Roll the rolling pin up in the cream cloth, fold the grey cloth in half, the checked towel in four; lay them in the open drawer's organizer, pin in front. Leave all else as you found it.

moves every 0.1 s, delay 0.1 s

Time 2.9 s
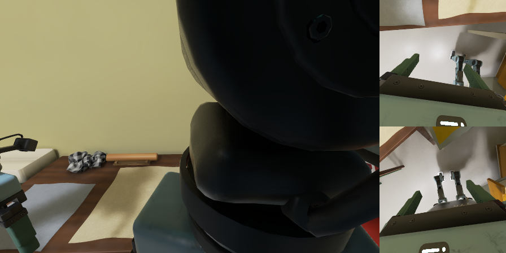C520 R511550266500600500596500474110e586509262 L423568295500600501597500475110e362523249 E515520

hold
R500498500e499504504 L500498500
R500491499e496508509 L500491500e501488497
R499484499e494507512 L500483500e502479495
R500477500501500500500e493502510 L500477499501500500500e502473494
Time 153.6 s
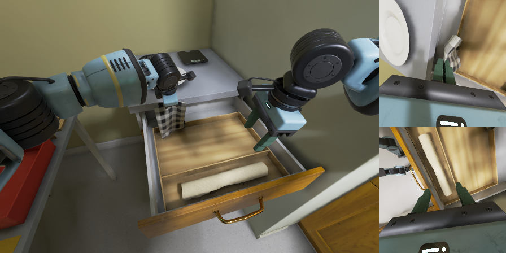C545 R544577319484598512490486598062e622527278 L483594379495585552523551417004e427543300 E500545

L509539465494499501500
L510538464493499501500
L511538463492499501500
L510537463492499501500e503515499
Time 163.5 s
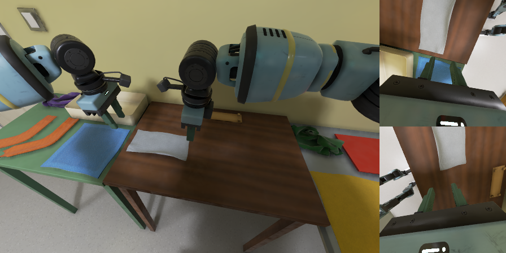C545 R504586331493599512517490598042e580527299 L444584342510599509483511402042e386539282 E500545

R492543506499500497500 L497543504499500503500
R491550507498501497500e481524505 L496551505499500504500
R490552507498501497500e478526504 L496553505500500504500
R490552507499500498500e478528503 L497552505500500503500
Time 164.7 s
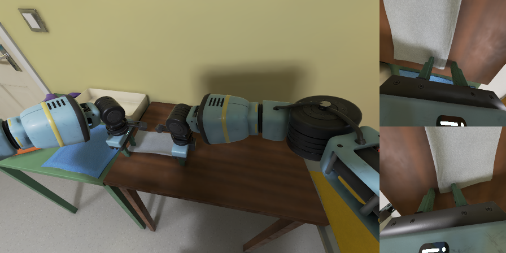C545 R497628337501600507518493598042e563551302 L441627347501600507483507402042e392556286 E500545

R500503504 L500503503
R500502506501500500495 L501503506501500500495
R501502508 L501503507
R501502507501500500495 L501503507501500500495
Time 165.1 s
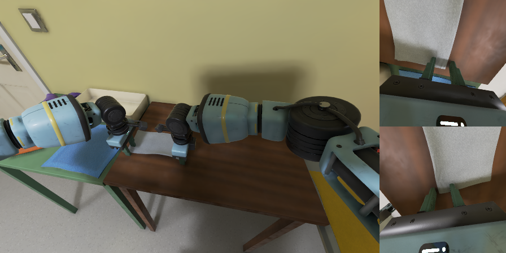C545 R497628337501600506517494598034e563551302 L441627347501600506483506402034e393556286 E500545

R501502507 L501503507
R501502507500500499495 L501503506500500500495
R501502507 L501503506
R501502504500500500495 L500503504500500500495
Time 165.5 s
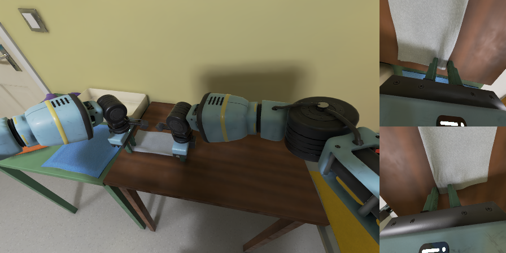C545 R497628339501600507517493598024e562551302 L442627349501600507483507402024e394557287 E500545

L500503502
R501502501500501500495 L500503501500500500495
hold
R501503501500500500495 L500503501500500500495
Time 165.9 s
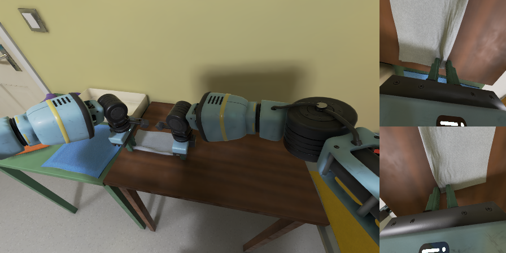C545 R497628340501600507517493598017e562551302 L442626350501600507483507402017e395557287 E500545

R501502501500500500492 L500502501500500500492
R502498503500500500493 L500499503500500499493
R503492506500500501495 L500494505500500499495
R503484510501500502500 L501486508500500498500
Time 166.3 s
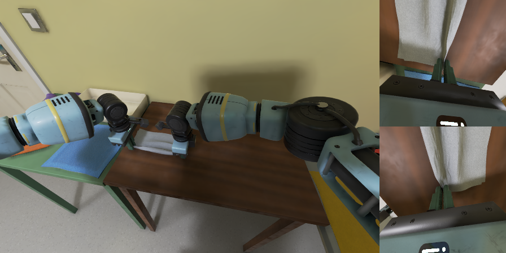C545 R497627340501600507517493598005e562551302 L442625350501600507482508402006e395556287 E500545

R503476511501500502500e506485501 L503478511500500497500
R502466512502500502500e508479500 L503467514501500496500
R503461513503499503500e508480501 L503461514501500496500
R504457514504499503500e509478500 L503457514502500497500
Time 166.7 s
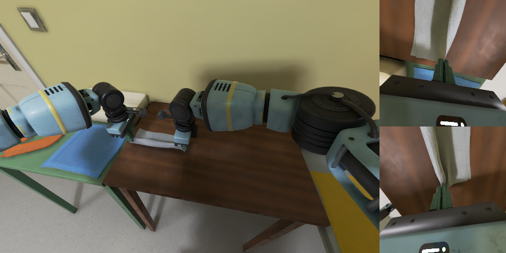C545 R498617344498600509518491598002e565545302 L443616354506600508483509402003e395553288 E500545

R506455514504499502500e509476499 L506454513503499497500
R512456510504497501500e515477498 L512456504504498498500
R519460505504495501500e525480496 L518460495504495498500
R526463500504493501500e531478494 L526463485504493499500
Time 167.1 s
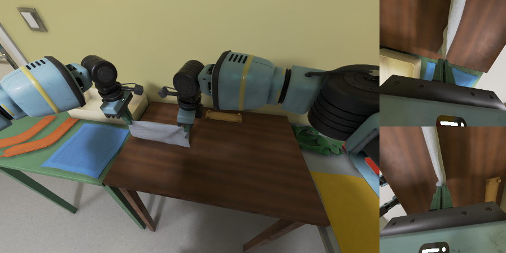C545 R502598349494599515515486598002e570535301 L446597358510599512485514402003e396545289 E500545

R532466496503491500500e537480491 L531466479503491500500
R534469494503490499500 L533468476503491500500e504481501
R534468494503491500500 L533467476503491499500
R532469494503491500500 L532469476503491500500
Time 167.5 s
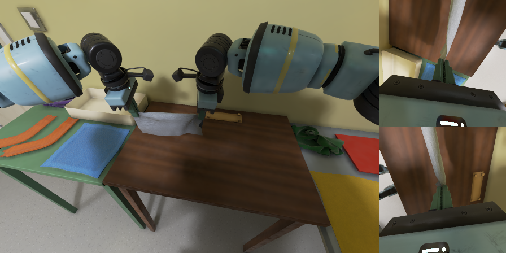C545 R514583348492598519503481598002e584527298 L458582350509598519497519402003e397537289 E500545

R529474494503492499500 L529473478503491500500
R522479497503494500500 L522479484502493500500
R514486498501496500500 L514486489501496500500
R507493499 L506494495
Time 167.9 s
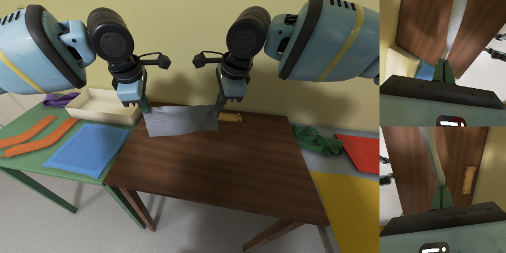C545 R526572346489597523492476597002e597523293 L470570341506597524509524403003e401531291 E500545

R502498500500499500500 L501498499
hold
hold
hold
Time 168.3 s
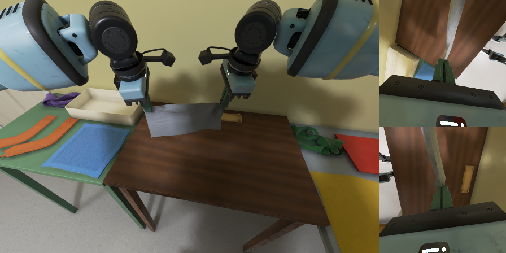C545 R528570346488597523490476596002e599522292 L472568340506597525510524403003e402530291 E500545

hold
B500499497
B501498492
B501496487
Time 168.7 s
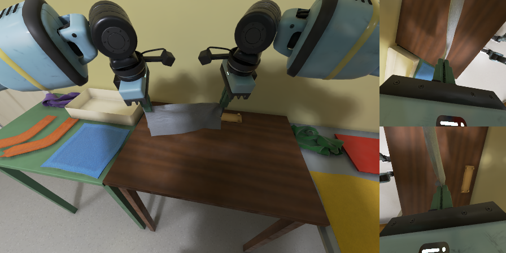C545 R528570346489597523490476596002e599522292 L472568340506597525510524403003e402530291 E500545

B502495481
B502493475
L501500500 B503491470
B503490465
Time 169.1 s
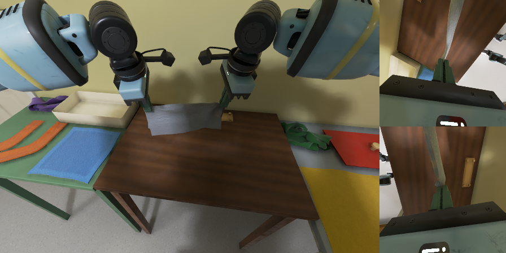C545 R528570346489597523490476596002e599522292 L472568340506597525510524403003e402530291 E500545

B503489460
B504487455
B504486451
R500500500 B504485446
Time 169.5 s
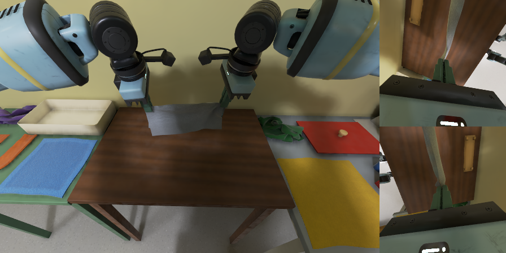C545 R528570346489597523490476596002e599522292 L472568340506597525510524403003e403530291 E500545

B504483441
B505482437
B505481434
B506480430
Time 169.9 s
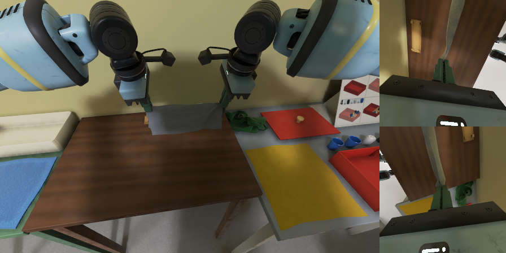C545 R528570346489597523490476596002e599522292 L472568340506597525510524403003e402530291 E500545

B506479426
B505479424
B505478422
B506477419
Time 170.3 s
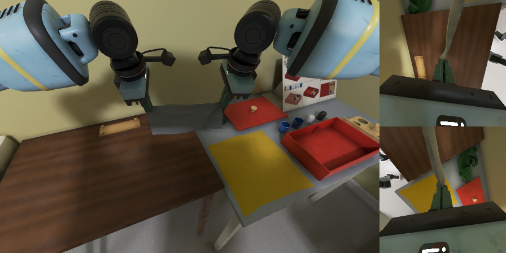C545 R528570346488597523490476596002e599522292 L472569340506597524510524403003e402530291 E500545

B506476417
B506476416
B506475415
B506475414
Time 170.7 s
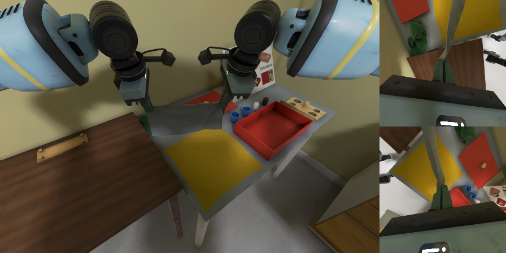C545 R528570346488597523490476596002e599522292 L472569340506597524510524403003e402530291 E500545

B506475413
B506476413
B506476413
B506476415
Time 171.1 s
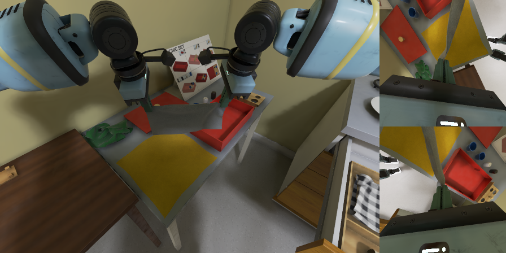C545 R528570346488597523490476596002e599522292 L472568340506597524510524403003e402530291 E500545

B507475415
B506476417
B506477418
B506477421
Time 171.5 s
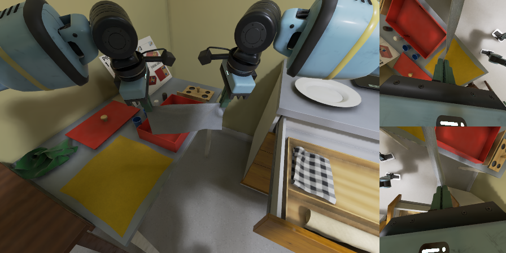C545 R528570346488597523490476596002e599522292 L472568340506597524510524403003e402530291 E500545

B506478423
B505479426
B505480428
B505481432
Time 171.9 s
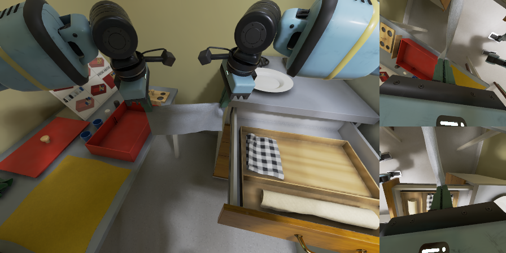C545 R528570346488597523490476596002e599522292 L472568340506597524510524403003e402530291 E500545

B505482436
B505483440
B505484444
B504485448
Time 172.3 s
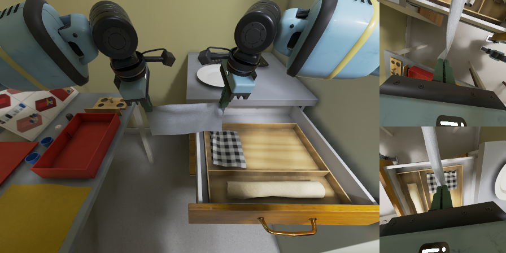C545 R528570346488597523490476596002e599522292 L472568340506597524510524403003e402530291 E500545

B504486453
B503488458
B503490463
B503491467
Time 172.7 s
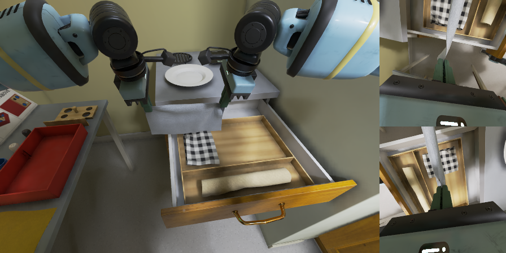C545 R528570346488597523490476596002e599522292 L472568340506597524510524403003e402530291 E500545

B503492473
B502494479
B501496485
B501497490
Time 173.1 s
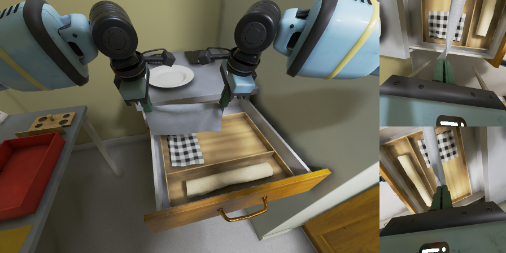C545 R528570346488597523490476596002e599522291 L472568340505597525510524403003e402530291 E500545

hold
hold
hold
hold
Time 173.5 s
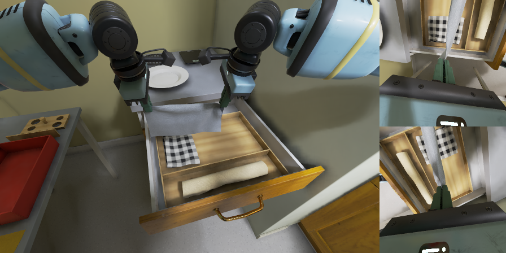C545 R528570346488597523490476596002e599522292 L472568340506597525510524403003e402530291 E500545

hold
hold
hold
hold
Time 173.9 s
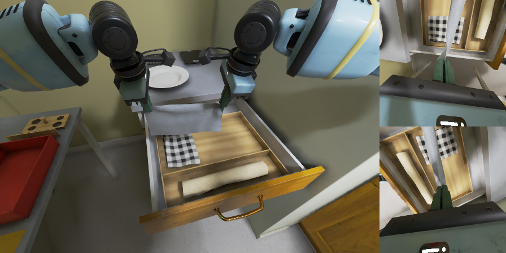C545 R528570346489597523490476596002e599522292 L472568340506597525510524403003e402530291 E500545

hold
hold
hold
hold
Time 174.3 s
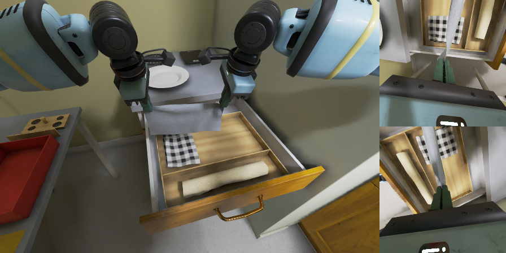C545 R528570346489597523490476596002e599522292 L472568340506597525510524403003e402530291 E500545

hold
hold
hold
hold
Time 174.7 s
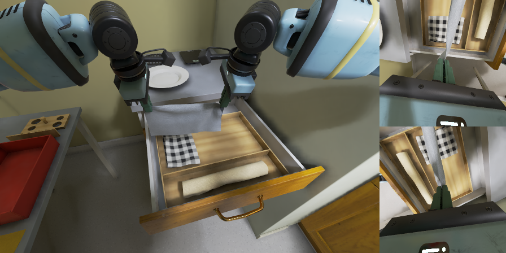C545 R528570346489597523490476596002e599522292 L472568340506597525510524403003e402530291 E500545

hold
hold
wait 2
R503504505501500499500 L504504504501500500500
R508508511502500498500 L508508509502499499500
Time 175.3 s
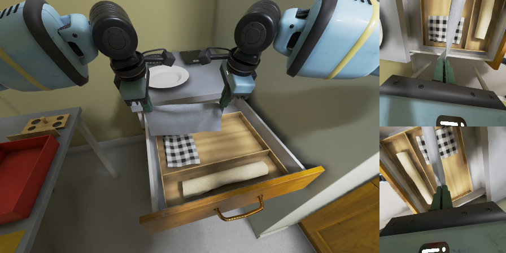C545 R528570346489597523490476596002e599522292 L472568340506597525510524403003e402530291 E500545

R515515520503500497500 L515515516503499499500
R520520527504500496500 L521520522504499498500
R524525532505499495500 L526524527505499498500
R526526536506499495500 L528526529505498498500
